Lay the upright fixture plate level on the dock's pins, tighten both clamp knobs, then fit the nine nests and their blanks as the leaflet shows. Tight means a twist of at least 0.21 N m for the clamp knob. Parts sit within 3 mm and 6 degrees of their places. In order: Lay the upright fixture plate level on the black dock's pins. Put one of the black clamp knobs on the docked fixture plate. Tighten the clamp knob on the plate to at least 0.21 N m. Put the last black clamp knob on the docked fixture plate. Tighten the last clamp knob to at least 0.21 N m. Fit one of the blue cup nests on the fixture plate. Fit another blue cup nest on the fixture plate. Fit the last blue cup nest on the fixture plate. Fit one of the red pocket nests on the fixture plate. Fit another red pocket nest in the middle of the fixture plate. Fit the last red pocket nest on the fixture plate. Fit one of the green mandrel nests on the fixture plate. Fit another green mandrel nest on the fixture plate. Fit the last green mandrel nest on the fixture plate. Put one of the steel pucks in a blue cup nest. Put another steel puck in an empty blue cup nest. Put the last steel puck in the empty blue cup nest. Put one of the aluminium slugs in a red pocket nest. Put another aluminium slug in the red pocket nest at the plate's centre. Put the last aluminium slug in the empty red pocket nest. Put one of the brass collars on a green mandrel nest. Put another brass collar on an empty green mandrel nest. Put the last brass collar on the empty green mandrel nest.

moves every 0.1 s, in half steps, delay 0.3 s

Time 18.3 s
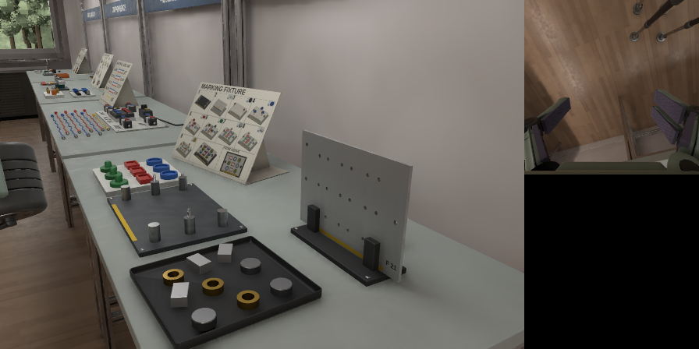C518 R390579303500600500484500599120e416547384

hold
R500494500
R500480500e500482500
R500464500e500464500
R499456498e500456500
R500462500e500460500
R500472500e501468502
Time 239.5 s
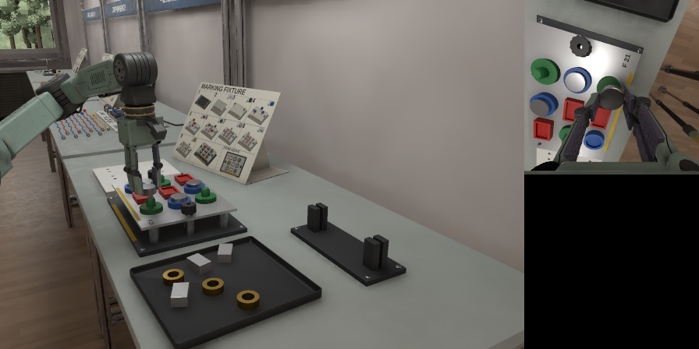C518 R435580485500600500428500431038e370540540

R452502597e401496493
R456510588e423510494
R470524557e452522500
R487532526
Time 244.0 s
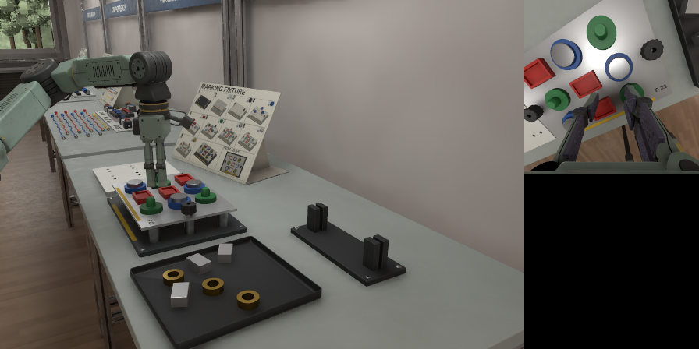C518 R442580493500600500504500400042e364531538

R534500464500462500500e548500486
R534500464499462498500
R534500464499464498500e543496482
R534498464500464500500e551510484
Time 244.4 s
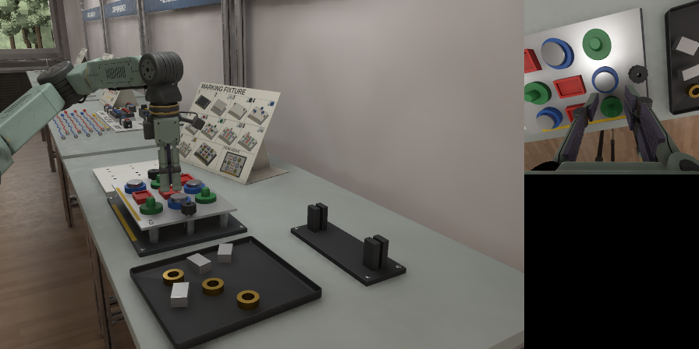C518 R449580485499600500532500405042e375532536

R535500465500462500500e546504480
R535500465502462499500e539490475
R534500464501462497500e543498475
R534500464499464498500e546514480
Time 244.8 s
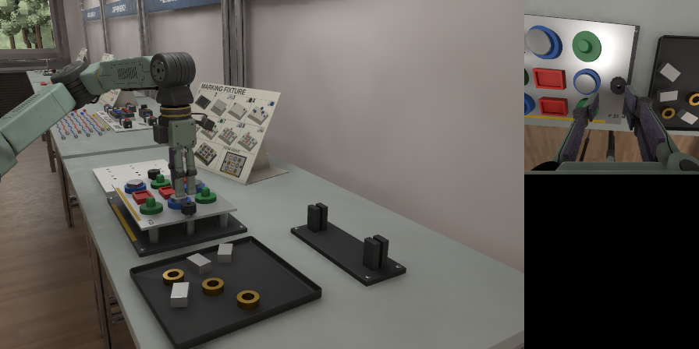C518 R457580477499600500558500418042e386532532

R534500464499462498500e544508477
R534500464500464500500
R534500464500464500500
R535500465499462498500e541508471
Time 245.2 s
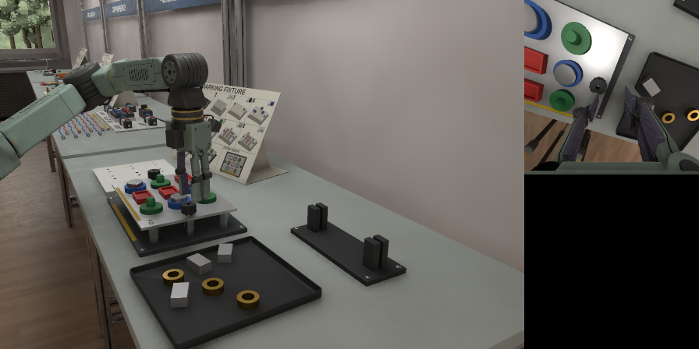C518 R465580468500600500581500441042e398532525

R535500465499462498500e543518475
R534500464500462500500e540508470
R536500463500462500500
R533512465499464498500
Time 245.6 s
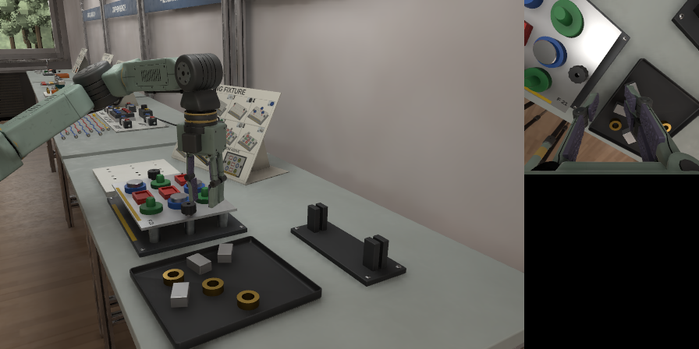C518 R473580461500600500594500465042e406533519

R528536472501470497500
R521552481502478499500
R510550489
R502536496
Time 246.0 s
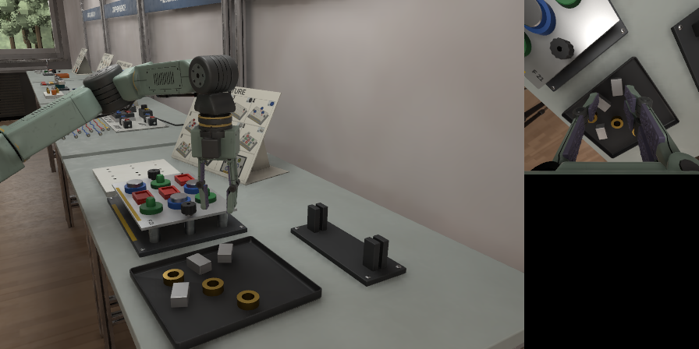C518 R479581454500600500599500490042e412532513

R500516500499500498500
R500504500
hold
hold
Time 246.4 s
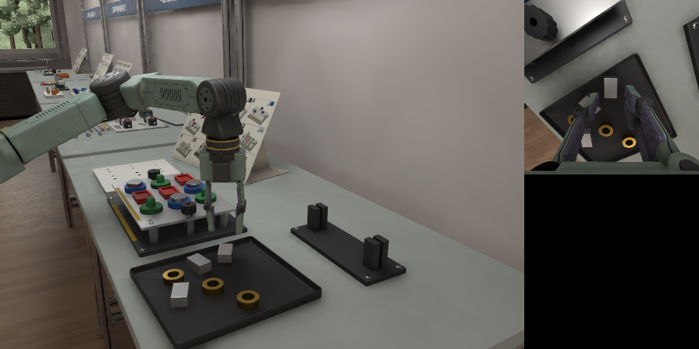C518 R482591451500600501600500499042e415536511

R498516501
R497534502
R497544502498502501500
R498546501
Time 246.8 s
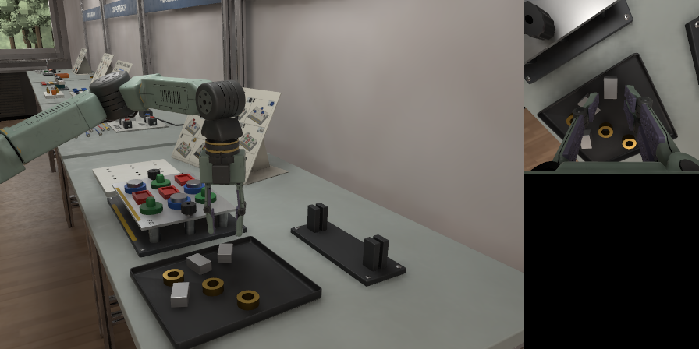C518 R482592451500600500600500500042e415536511

R498540501
R500530500
R500514500
hold
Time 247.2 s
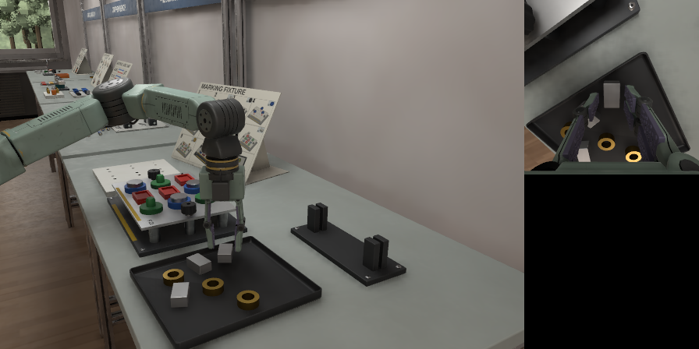C518 R481601451500600500600500499042e415540513

hold
R500500500500500500474
hold
hold
hold
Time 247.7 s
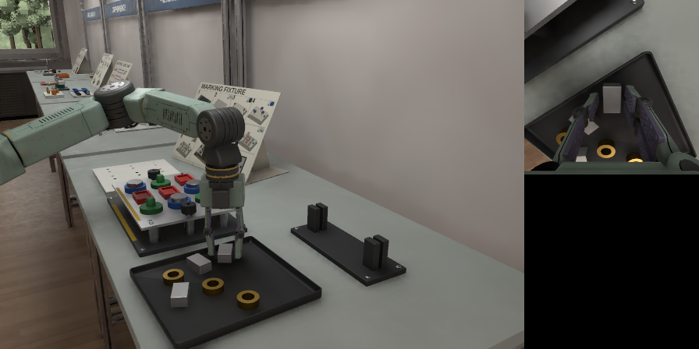C518 R481604451500600499600500499042e415541514

hold
hold
hold
hold
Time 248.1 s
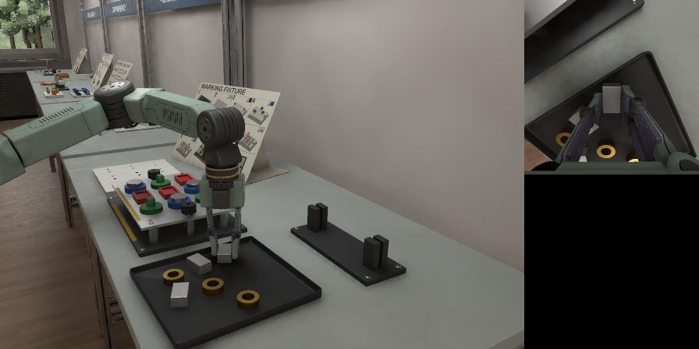C518 R481604451500600500600500499028e416541514

hold
hold
R500478500
R500454500
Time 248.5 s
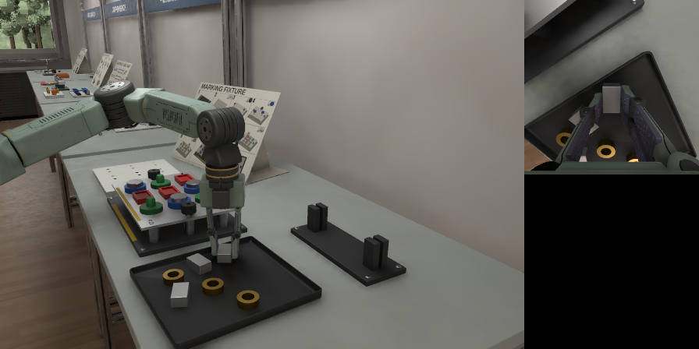C518 R481604451500600500600500499027e416541514

R499426503
R496410509
R487412533500494500500
R476432558501488502500e458474527
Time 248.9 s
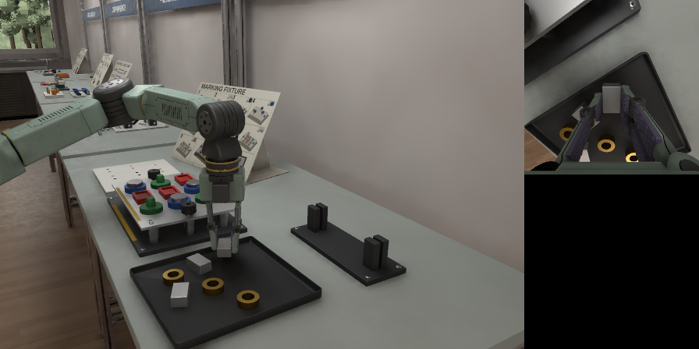C518 R481599451500600499600500499027e415539513

R466462580501486502500e446488543
R462486589500484500500
R459498596500482500500
R459500596501482502500
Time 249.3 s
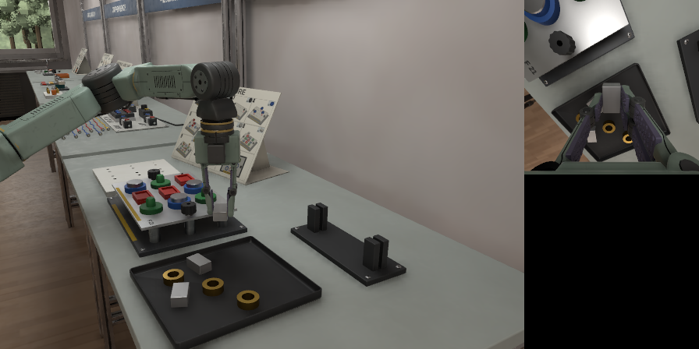C518 R478581460500600500600500504027e406531518

R460500595501482502500
R462500594501484502500
R460500598501482502500e433510537
R459500596501482502500
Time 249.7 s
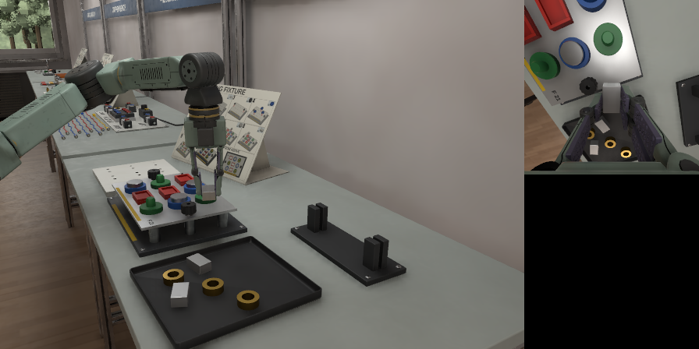C518 R470580479500600500599500516027e394531526

R460500595500482500500
R460500595500484500500
R460500598501482502500
R460500595501482502500
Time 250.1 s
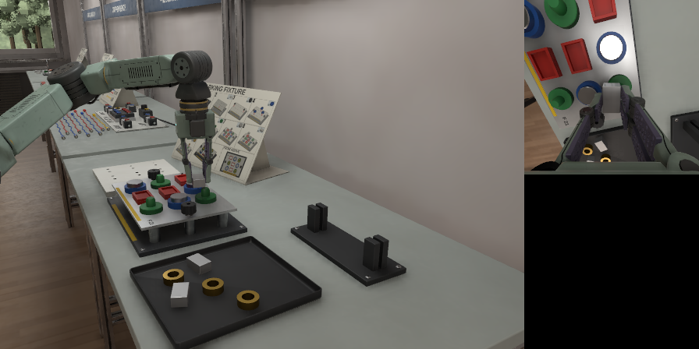C518 R462580499500600500596500529027e379532534

R461506592502484499500
R463512584502486499500
R477522553501490502500
R493530523
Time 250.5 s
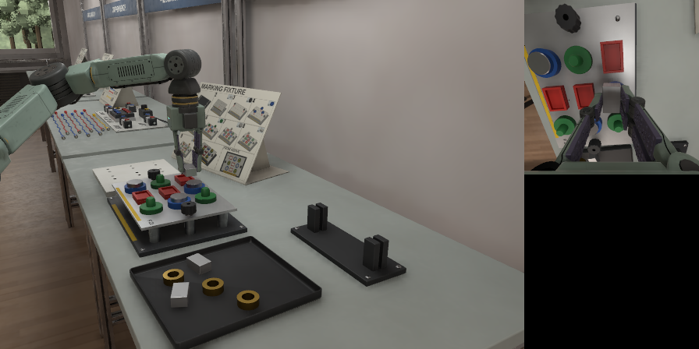C518 R453580520500600499591501541027e366533538

R500522504
hold
hold
hold
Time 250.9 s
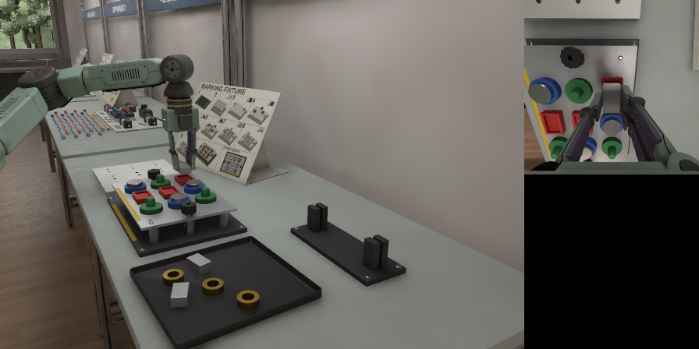C518 R448585532499600500588501548027e359536541

hold
R500502500
R502506499
R502510499e500514504
R501510497e500514504
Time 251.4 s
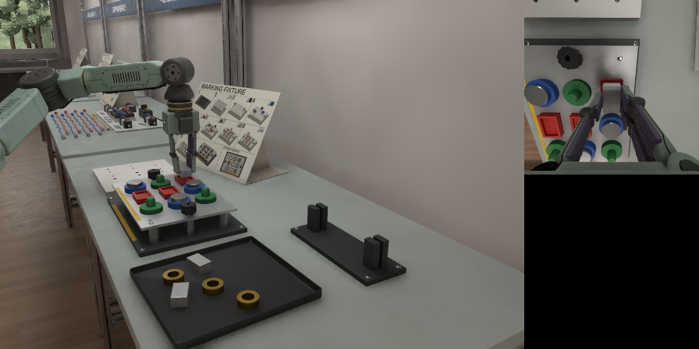C518 R448585532499600500588500547027e359536541

R500510500e499508503
R500510500e499506503
R500508500e497504502
Re498500501
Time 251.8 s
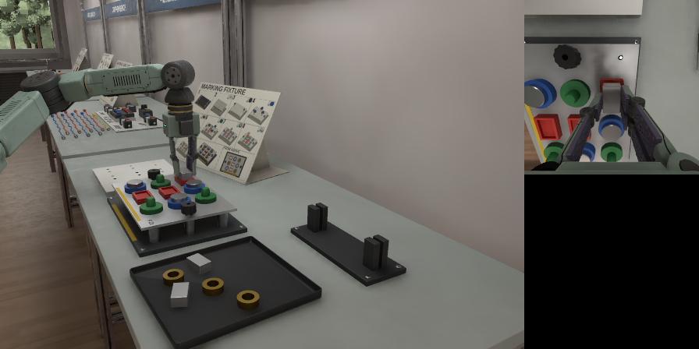C518 R448588532500600500588500548027e359538541

R500502500
hold
hold
R500502500500500500514
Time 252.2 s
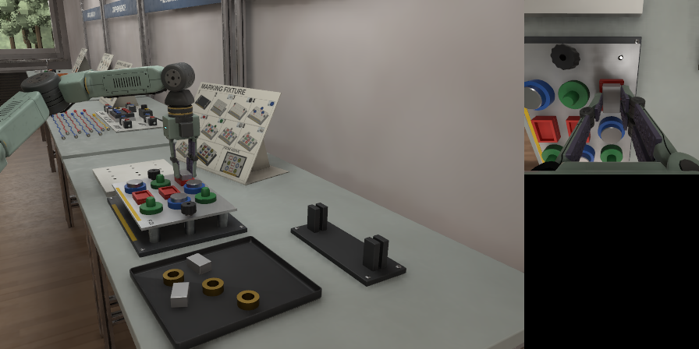C518 R448589532500600500588500548027e359539542

R500502500500500500510
hold
hold
R501486497
R501464495500502500500
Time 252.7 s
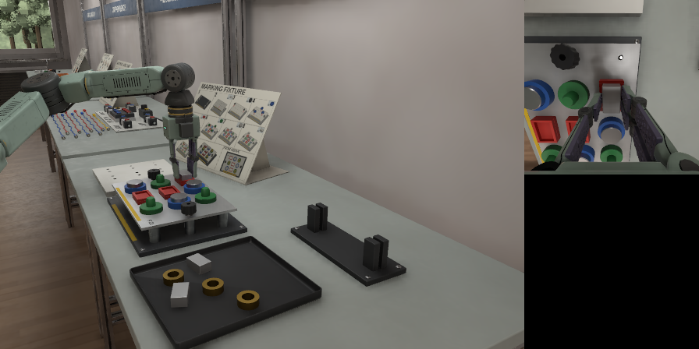C518 R448589532500600500588500548034e359539542

R505456476500510500500
R513462446500522500500
R520478423500532500519
R521492416500536500500
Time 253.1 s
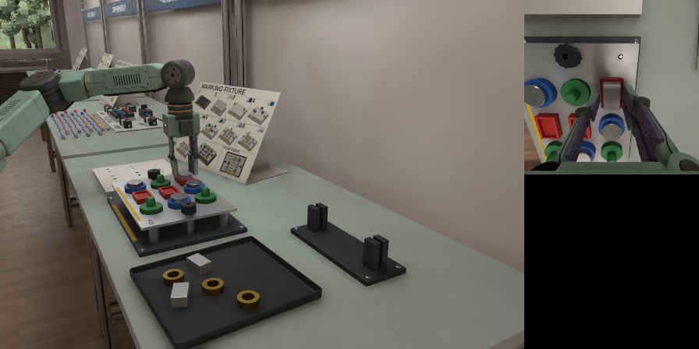C518 R448584531500600500589500546037e360536541

R520498412498536501500
R521500413498536501500
R520500412500536500500
R520500412500536500500
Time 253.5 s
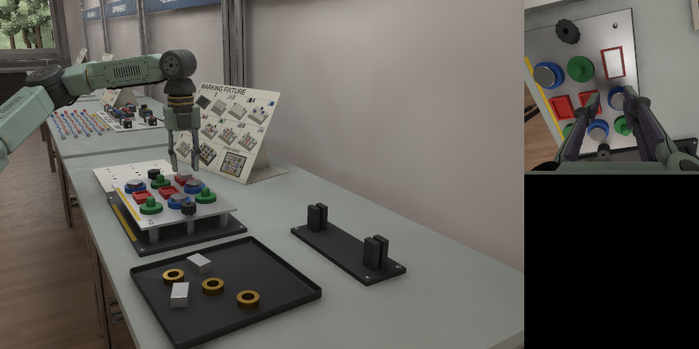C518 R452580517500600500596500527040e366534539

R521500413499536498500e554506485
R522500411497538499500
R520500414498536501500
R520498412500536500500
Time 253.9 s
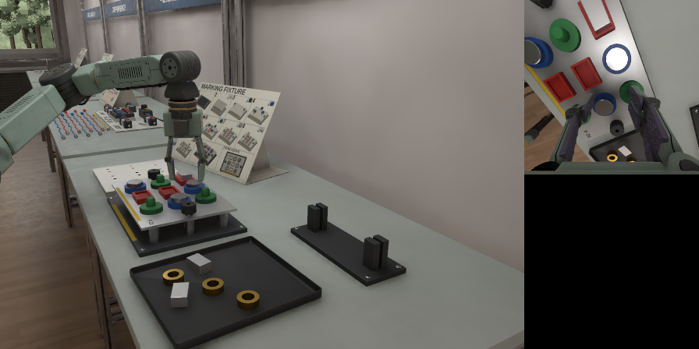C518 R457580495499600500600501497056e379534535

R520500412499536498500
R520500412499536498500
R521500413500534500500
R522500411500536500500
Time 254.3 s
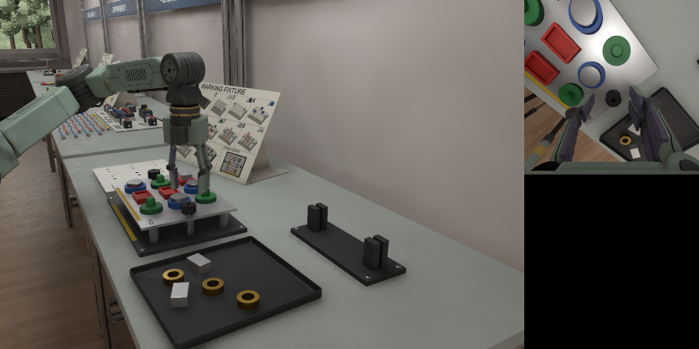C518 R461580476500600500595501469056e392533529

R520502412498538501500e563510457
R520502412497536499500e561512453
R519516422499532498500e554514457
R516540433499528498500
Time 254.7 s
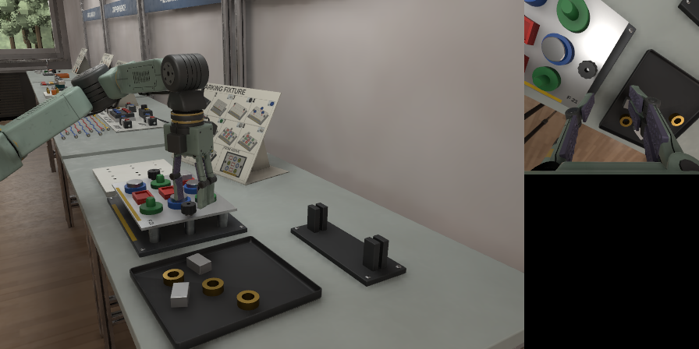C518 R465580460500600501586501448056e402533522

R511554455499518498500
R505550481500508500500
R500532496
hold
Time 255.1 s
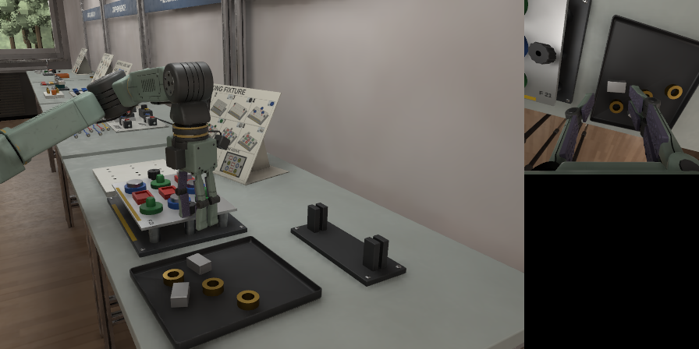C518 R469584442499600500570500429056e414536513

R499502503499500498500
hold
R500500500
R502508499
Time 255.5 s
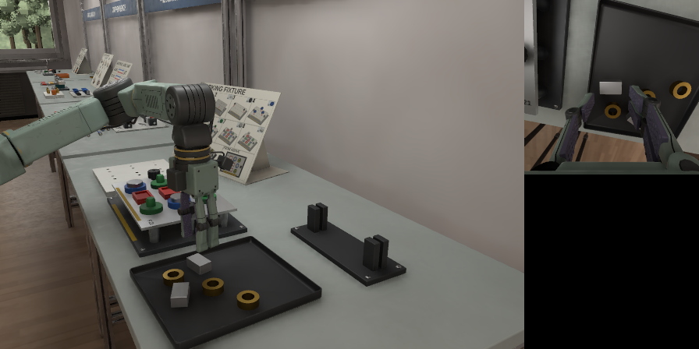C518 R469591440499600500568501426056e416539512

R501526502
R501540502
R502546503500502500500
R501542502
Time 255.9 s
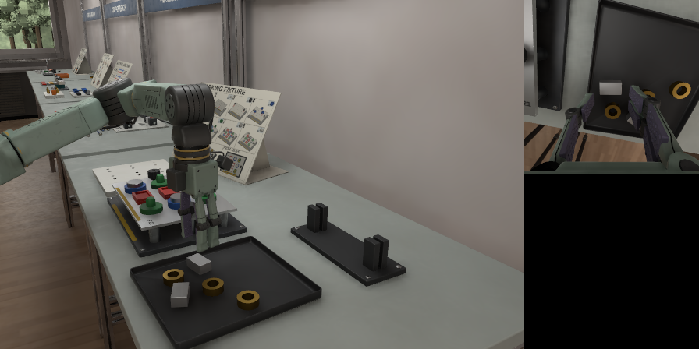C518 R469592440500600500567500426056e416540512

R500534500
R500522500
hold
hold
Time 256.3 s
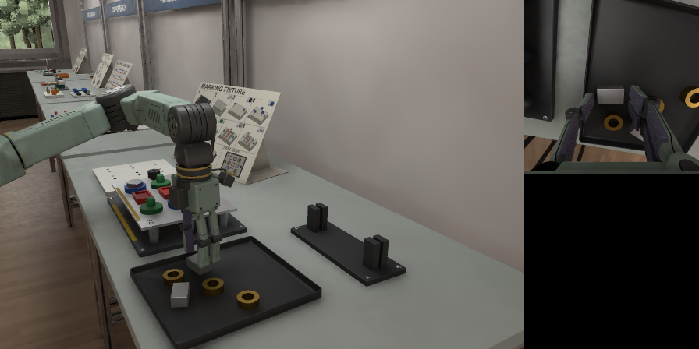C518 R470601440500600500567500425056e417544514

R500500500500500500478
hold
hold
hold
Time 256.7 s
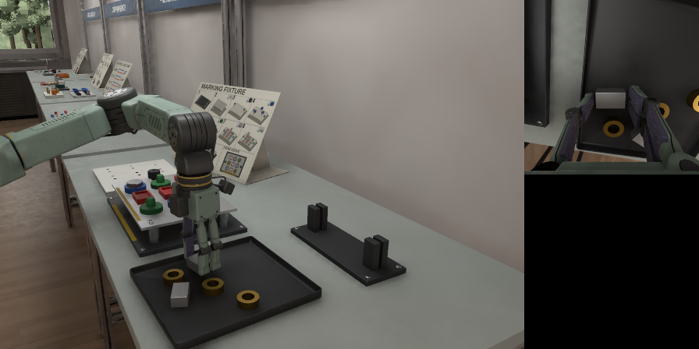C518 R470604440500600500567500425056e417545514

hold
hold
hold
hold
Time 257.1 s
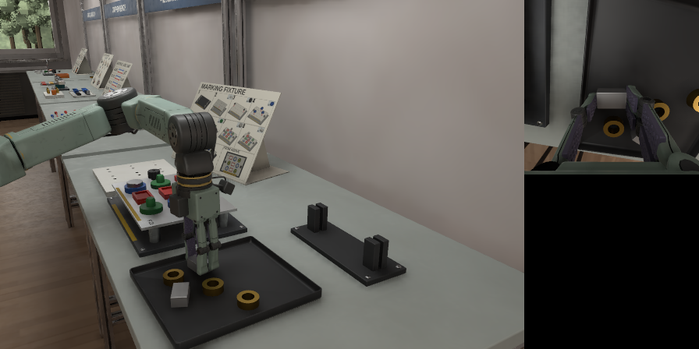C518 R470604440500600500567500425045e417545514

hold
hold
R500476500
R501448502
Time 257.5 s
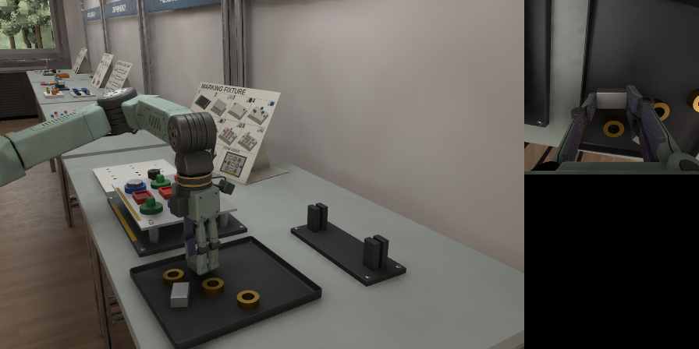C518 R470604440500600500567500425045e417545514

R499418505
R494404513e485462497
R482416541500504500500e469472518
R471440573500508500500e449484544
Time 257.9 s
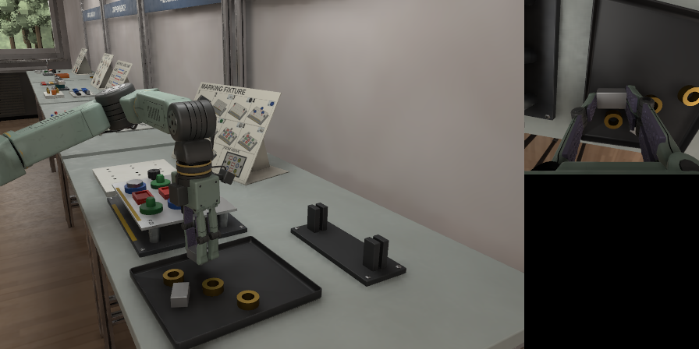C518 R470596441500600500567500425045e416543513

R462470594501510502500e436498558
R458490603501510502500e430510562
R456500604501510502500e423520563
R456502604501510502500
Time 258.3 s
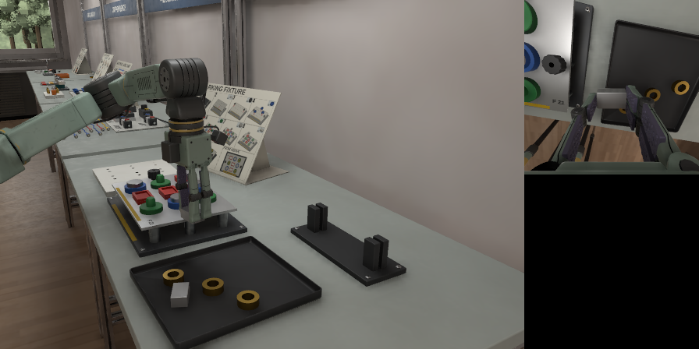C518 R464580454501600500563499422045e405536521

R458502603501510502500
R457502606501510502500e406494541
R456502604501510502500e405490535
R457500601500510500500
